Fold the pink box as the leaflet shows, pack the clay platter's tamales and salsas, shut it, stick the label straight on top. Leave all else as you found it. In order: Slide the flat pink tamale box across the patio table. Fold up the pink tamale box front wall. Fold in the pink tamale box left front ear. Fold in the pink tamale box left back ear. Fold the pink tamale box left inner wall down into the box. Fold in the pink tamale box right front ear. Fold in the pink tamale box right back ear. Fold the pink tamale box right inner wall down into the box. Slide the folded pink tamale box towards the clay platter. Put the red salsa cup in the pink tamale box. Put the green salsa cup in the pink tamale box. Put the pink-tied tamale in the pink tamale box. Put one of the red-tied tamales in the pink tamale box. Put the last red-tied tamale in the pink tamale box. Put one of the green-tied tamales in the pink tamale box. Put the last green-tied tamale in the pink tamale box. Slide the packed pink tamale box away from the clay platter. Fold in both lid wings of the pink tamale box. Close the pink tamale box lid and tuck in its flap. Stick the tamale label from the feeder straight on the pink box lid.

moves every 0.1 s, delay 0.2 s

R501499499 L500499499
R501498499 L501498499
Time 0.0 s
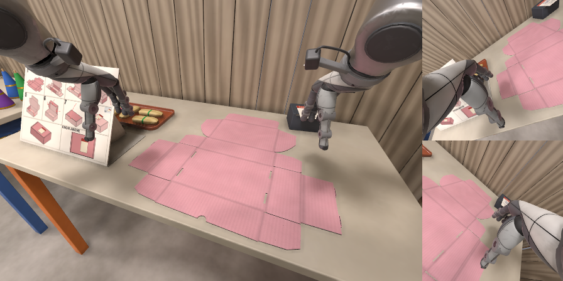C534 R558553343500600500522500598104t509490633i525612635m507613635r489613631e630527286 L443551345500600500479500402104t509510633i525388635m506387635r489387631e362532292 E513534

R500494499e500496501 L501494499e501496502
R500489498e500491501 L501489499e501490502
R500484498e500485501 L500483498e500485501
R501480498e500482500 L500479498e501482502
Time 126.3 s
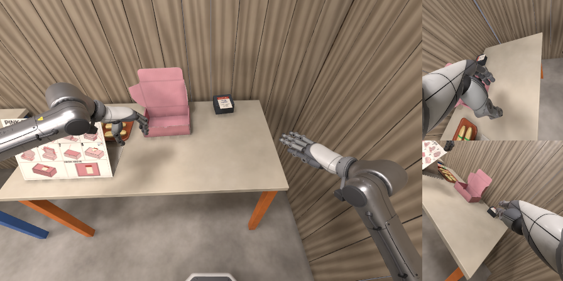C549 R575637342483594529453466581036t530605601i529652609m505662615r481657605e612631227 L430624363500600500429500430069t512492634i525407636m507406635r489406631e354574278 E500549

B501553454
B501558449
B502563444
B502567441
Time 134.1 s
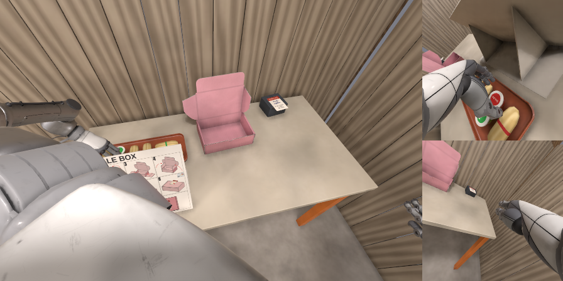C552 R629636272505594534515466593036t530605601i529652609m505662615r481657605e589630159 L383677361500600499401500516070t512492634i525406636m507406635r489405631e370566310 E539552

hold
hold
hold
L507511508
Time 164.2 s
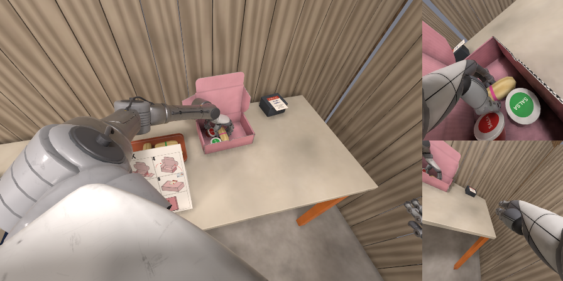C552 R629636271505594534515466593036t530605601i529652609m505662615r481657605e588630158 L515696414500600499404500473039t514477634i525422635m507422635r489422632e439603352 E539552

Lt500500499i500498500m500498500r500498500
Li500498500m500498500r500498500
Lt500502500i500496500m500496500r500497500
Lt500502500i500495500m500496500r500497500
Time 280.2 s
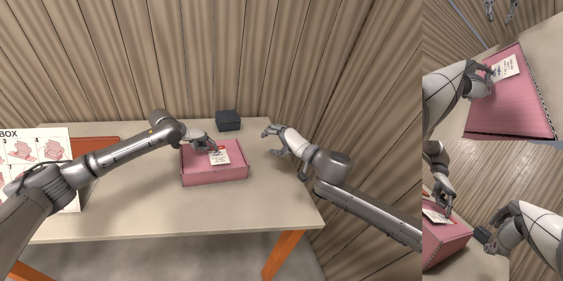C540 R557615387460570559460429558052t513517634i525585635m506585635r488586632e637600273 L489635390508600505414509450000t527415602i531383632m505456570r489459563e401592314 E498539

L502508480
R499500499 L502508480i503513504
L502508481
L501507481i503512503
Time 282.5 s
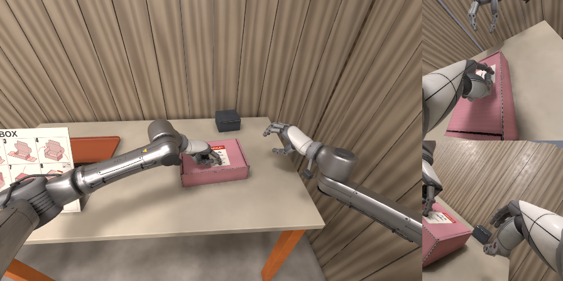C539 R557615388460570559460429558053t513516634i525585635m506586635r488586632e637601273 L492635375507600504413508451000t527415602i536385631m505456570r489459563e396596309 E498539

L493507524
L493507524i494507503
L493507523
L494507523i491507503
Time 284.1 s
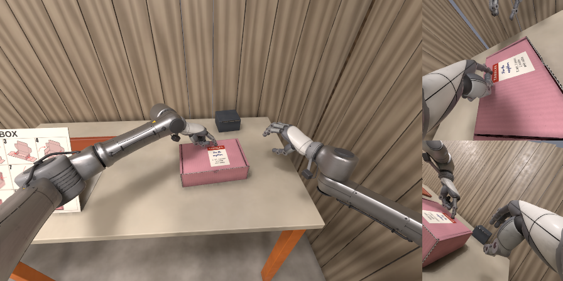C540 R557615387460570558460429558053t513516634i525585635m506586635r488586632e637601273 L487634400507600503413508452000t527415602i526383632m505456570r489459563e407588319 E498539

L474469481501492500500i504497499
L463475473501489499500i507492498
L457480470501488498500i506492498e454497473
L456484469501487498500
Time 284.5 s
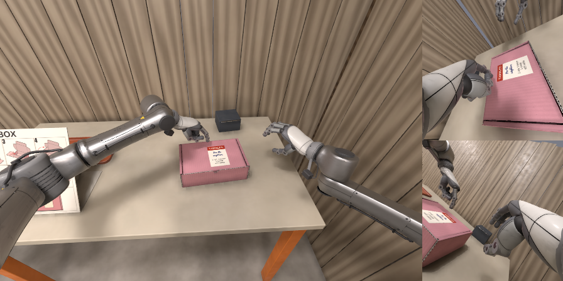C540 R557615387460570558460429558053t513516634i525585635m506586635r488586632e637601272 L476623391506600506419508441000t527415602i529384632m505456570r489459563e395585313 E498539

L456484470502487498500
L456484469502488498500
L455484469501488498500
L455484469501488498500
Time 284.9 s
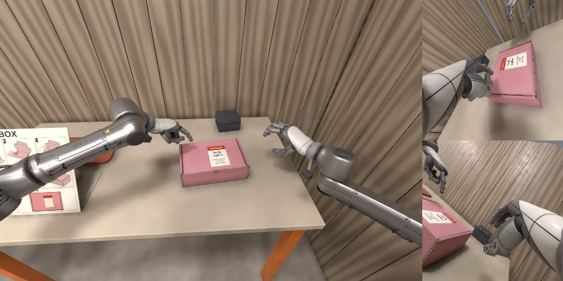C540 R557615387460570558460429558053t513516634i525585635m506586635r488586632e637601272 L461617381507599510430512430000t527415602i530382632m505456570r489459563e376585298 E498539

L456484469501487498500
L456484469501487498500
L459485471501488498500
L473490481
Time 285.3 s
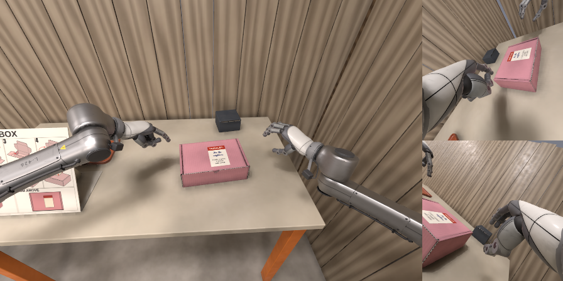C540 R557615387460570558460429558053t513516634i525585635m506586635r488586632e637601272 L443610369508599514445516418000t527415602i530382632m505456570r489459563e361581281 E498539

L489496492500498499500
hold
hold
hold
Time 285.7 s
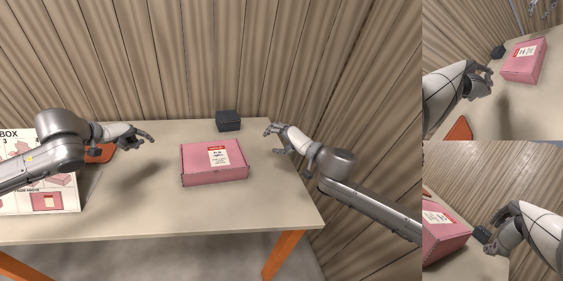C540 R557615387460570558460429558053t513516634i525585635m506586635r488586632e637601273 L436608364509598515450518415000t527415602i530382632m505456570r489459563e357579273 E498539

L500499498
L499499498
hold
hold
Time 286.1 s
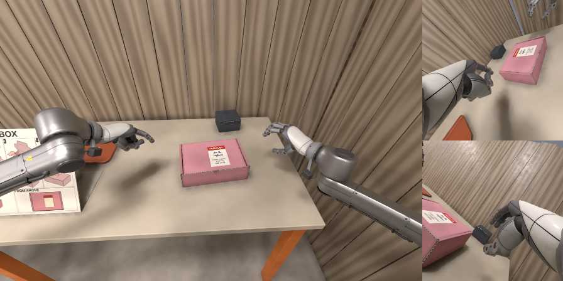C540 R557615387460570558460429558053t513516634i525585635m506586635r488586632e637601273 L436608364509598515450518415000t527415602i530382632m505456570r489459563e357578273 E498539

hold
Lt499502503
Lt496515516i499501501m500502512r500502505
Lt489549533i496504502m500489542r499502529
Lt485577530i495505503m501455561r499479559
Lt487570516i496505502m501432550r498441560
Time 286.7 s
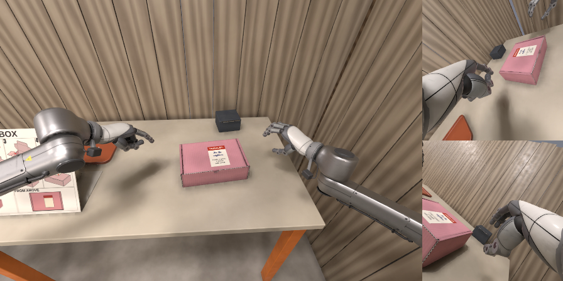C540 R557615387460570558460429558053t513516634i525585635m506586635r488586632e637601273 L436608364509598515450517415000t525423612i530382632m505459576r489461567e357578273 E498539

Lt492550500m501443522r500435537
Lt496525496r501456510
Lm500490499r501481499
Lr500487498
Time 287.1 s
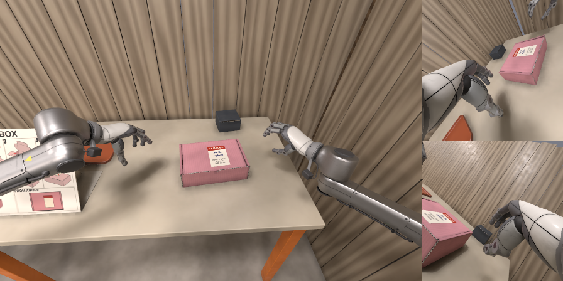C540 R557615387460570558460429558053t513516634i525585635m506586635r488586632e637601272 L436608364509598515450517415096t510503635i525388635m506393636r488404633e357578273 E498539

hold
hold
hold
hold
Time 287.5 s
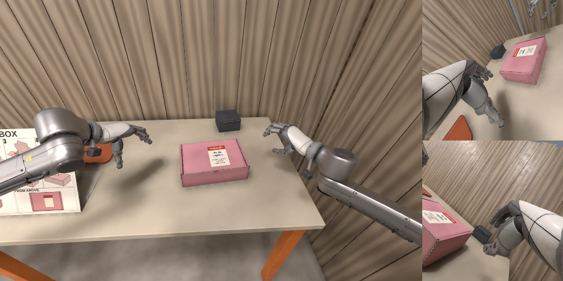C540 R557615387460570558460429558053t513516634i525585635m506586635r488586632e637601273 L436608364509598515450518415104t509510633i525388635m506387635r489387631e357578273 E498539

hold
hold
hold
hold
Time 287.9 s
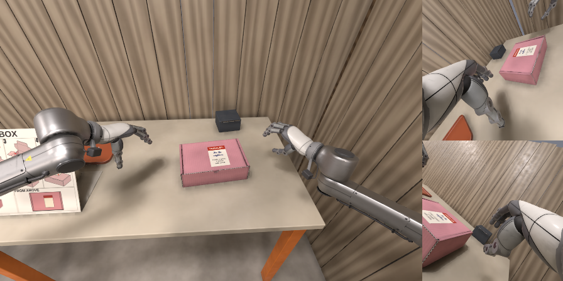C540 R557615387460570558460429558053t513516634i525585635m506586635r488586632e637601273 L436608364509598515450517415104t509510633i525388635m506387635r489387631e357578273 E498539

hold
hold
hold
hold
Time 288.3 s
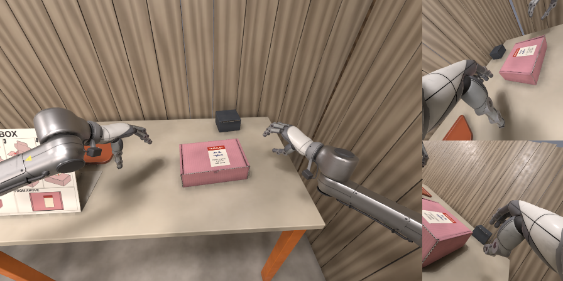C540 R557615387460570558460429558053t513516634i525585635m506586635r488586632e637601273 L436608364509598515450517415104t509510633i525388635m506387635r489387631e357578273 E498539

done
